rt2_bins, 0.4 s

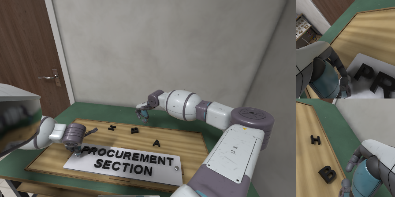R 800 -199 120, 0 1 -100, 82 57 0, 9, tips 24 37 134, 26 79 136, 9 54 93. L 583 175 31, 0 0 -100, -61 -79 0, 0, tips 24 -46 133, 28 -66 136, 9 -54 92. Base. Camera 28 -204 689, 89 -4 -46, -2 -100 5

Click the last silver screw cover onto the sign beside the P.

0 128 128 128 128 128 128 236 128 128 128 128 128 128 128 128 128 127 128 119 128 128 128 255 128 125 128 128 128 128 128 128 128 128 128 128
